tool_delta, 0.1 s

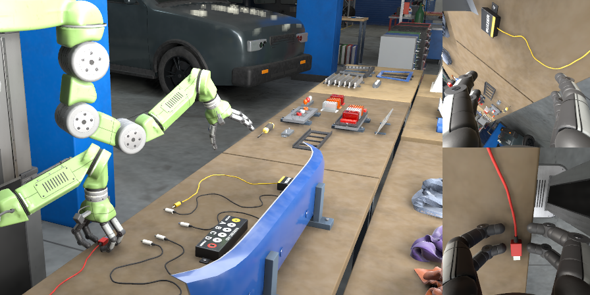R -316 708 1268, 1 100 0, -93 0 37, 32, tips 18 -24 130, 18 24 130, -18 25 130, -18 -25 130. L 52 527 1779, 46 82 34, -87 49 0, 126, tips 18 74 147, 18 -74 147, -18 -74 147, -18 74 147. Base. Camera 705, 1 31 95, 100 -2 0

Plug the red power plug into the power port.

R502502501500500499493t500505501i500497501m500497501r500503501 L500500500
